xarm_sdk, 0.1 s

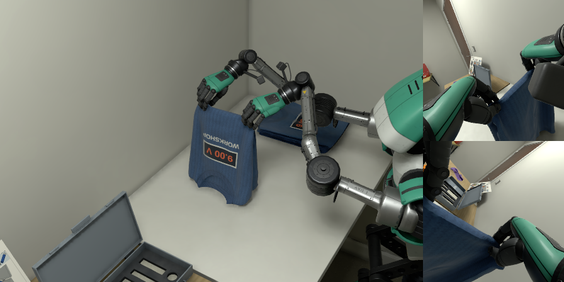R 754 -178 335, 43 12 -90, 50 80 34, 2, tips 14 43 122, 16 60 125, 3 59 125, -13 54 122, -28 55 109. L 605 -118 334, 52 -9 -85, -66 -68 -33, 0, tips 19 -43 123, 21 -59 127, 4 -56 125, -12 -51 120, -28 -51 109. Base. Camera 418 1318 1255, 18 -80 -57, -98 -19 -4
right.set_servo_cartesian([753.6, -178.4, 335.5, 159.2, 16.5, 141.9])
right.set_gripper_position(15)
right.move_thumb(13.6, 42.7, 122.1)
right.move_index(16.2, 59.8, 125.2)
right.move_middle(3.3, 58.8, 125.3)
right.move_ring(-12.5, 54.0, 122.2)
right.move_little(-27.6, 54.6, 109.3)
left.set_servo_cartesian([604.9, -117.7, 333.6, -158.9, -23.9, -53.0])
left.set_gripper_position(0)
left.move_thumb(18.5, -43.1, 122.8)
left.move_index(21.3, -58.6, 126.6)
left.move_middle(4.4, -56.0, 125.4)
left.move_ring(-11.8, -50.8, 119.5)
left.move_little(-27.9, -51.3, 109.3)
base.move(0.0, 0.0, 0.0)

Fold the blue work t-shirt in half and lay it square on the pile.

right.set_servo_cartesian([753.2, -177.9, 352.6, 159.1, 16.6, 141.9])
right.set_gripper_position(0)
right.move_thumb(20.1, 74.2, 104.3)
right.move_index(19.6, 37.7, 116.0)
right.move_middle(4.8, 48.5, 120.6)
right.move_ring(-12.4, 52.9, 121.7)
right.move_little(-27.5, 54.6, 109.3)
left.set_servo_cartesian([604.3, -117.4, 350.9, -159.0, -24.2, -52.9])
left.move_thumb(20.6, -75.6, 104.0)
left.move_index(19.2, -34.4, 115.3)
left.move_middle(4.9, -44.6, 119.7)
left.move_ring(-11.7, -50.1, 119.2)
left.move_little(-27.8, -51.3, 109.3)
base.move(-0.2, 0.0, 0.0)
